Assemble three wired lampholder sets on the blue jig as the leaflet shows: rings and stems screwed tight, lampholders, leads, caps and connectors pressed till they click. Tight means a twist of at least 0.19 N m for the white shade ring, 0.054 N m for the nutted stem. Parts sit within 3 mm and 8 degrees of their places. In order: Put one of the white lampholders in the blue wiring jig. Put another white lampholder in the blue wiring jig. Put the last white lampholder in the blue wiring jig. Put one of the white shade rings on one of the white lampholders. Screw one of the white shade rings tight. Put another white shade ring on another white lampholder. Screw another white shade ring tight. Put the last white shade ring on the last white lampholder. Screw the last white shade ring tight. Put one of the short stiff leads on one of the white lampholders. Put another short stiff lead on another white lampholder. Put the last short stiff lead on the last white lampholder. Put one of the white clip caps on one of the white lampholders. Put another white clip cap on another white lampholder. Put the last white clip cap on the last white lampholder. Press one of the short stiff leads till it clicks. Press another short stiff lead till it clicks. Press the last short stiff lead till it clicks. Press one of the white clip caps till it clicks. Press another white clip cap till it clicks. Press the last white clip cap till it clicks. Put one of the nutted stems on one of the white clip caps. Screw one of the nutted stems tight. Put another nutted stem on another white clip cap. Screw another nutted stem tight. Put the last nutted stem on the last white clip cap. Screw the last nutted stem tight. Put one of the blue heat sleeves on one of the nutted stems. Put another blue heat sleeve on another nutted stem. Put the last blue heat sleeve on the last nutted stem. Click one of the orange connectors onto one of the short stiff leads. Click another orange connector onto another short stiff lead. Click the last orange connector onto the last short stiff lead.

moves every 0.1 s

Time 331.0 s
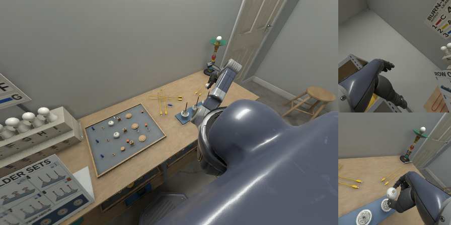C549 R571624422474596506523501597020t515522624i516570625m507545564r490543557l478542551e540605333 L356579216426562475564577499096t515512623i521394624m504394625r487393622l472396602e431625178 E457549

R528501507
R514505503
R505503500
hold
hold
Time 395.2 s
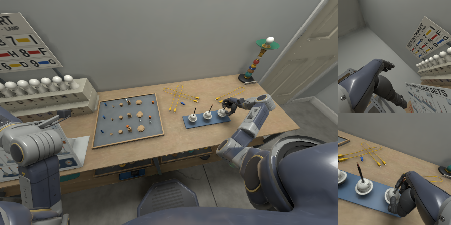C554 R591653370466594495489501599015t517526607i517568608m506543573r490540565l479539559e565621290 L371578297424562518554577465096t515512623i521394624m504394625r487393622l472396602e414623225 E489554

R496458498500499500500i500500499
R489457497500496500500i500499499
R473468494500492500500
R460480492500488500500
R456487491499487500500
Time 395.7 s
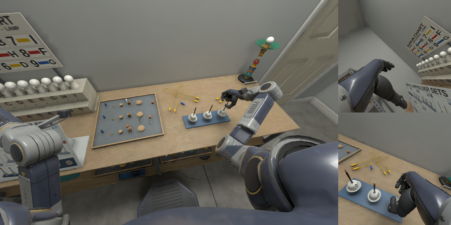C554 R580635368467594492478501598014t517526606i517568607m506543574r490540566l478539560e564620292 L371578297424562518554577465096t515512623i521394624m504394625r487393622l472396602e415623225 E489554

R460490492499488501500
R468493493500490501500
R478496495500493501500
R489498497
hold
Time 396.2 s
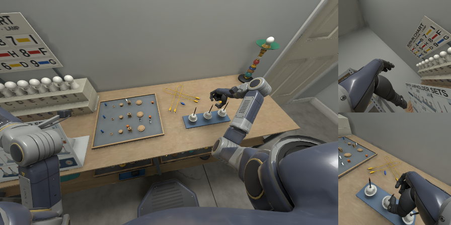C554 R565632364468594486463501593014t517526606i517568607m506543574r490540566l478539560e560621291 L371578297424562518554576465096t515512623i521394624m504394625r487393622l472396602e415623225 E489554

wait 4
R501499499
hold
hold
R501513500501500500500t500501500i500499500
R501527502502500499500t500502500i500498500
